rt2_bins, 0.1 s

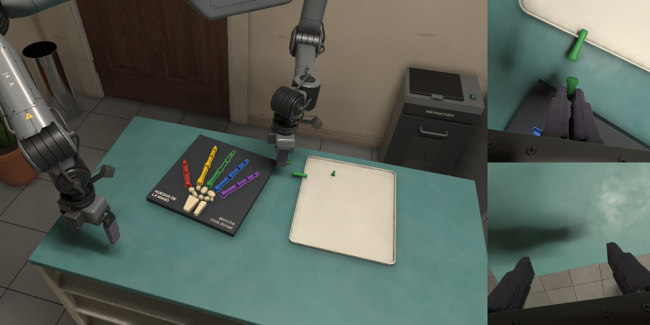R 301 -522 94, 0 0 -100, 70 72 0, 94. L 268 12 72, 0 0 -100, 89 -46 0, 9. Base. Camera 948 -439 892, -63 30 -72, 43 90 0

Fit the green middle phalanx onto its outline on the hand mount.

0 128 128 128 128 128 128 0 120 122 128 128 129 96 255 128 128 128
